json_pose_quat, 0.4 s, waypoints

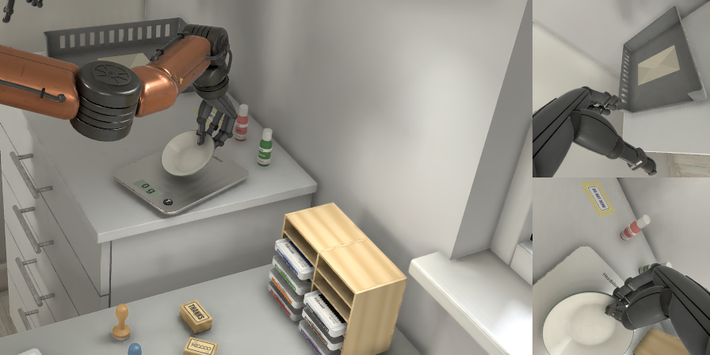R 489 -477 76, -34 12 -93, 86 -36 -36, 0, tips 13 30 103, 18 41 104, 3 42 104, -10 42 101. L 523 -27 204, 0 0 -100, -100 0 0, 81, tips 13 10 103, 18 -89 104, 3 -89 105, -11 -90 102. Camera -822 -1105 973, 78 29 -55, 42 -90 12
{"right": {"position": [0.489, -0.477, 0.076], "rotation": [0.148, -0.817, -0.548, 0.107], "gripper": 0.000, "thumb": [0.013, 0.030, 0.103], "index": [0.018, 0.041, 0.104], "middle": [0.003, 0.042, 0.104], "ring": [-0.010, 0.042, 0.101]}, "left": {"position": [0.523, -0.027, 0.204], "rotation": [0.000, -0.707, 0.707, 0.000], "gripper": 0.081, "thumb": [0.013, 0.010, 0.103], "index": [0.018, -0.089, 0.104], "middle": [0.003, -0.089, 0.105], "ring": [-0.011, -0.090, 0.102]}}

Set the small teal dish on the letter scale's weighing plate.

{"right": {"position": [0.489, -0.477, 0.064], "rotation": [0.148, -0.817, -0.547, 0.108], "thumb": [0.015, 0.055, 0.091], "index": [0.016, 0.028, 0.097], "middle": [0.004, 0.038, 0.101], "ring": [-0.010, 0.041, 0.100]}, "left": {"position": [0.523, -0.027, 0.203]}}
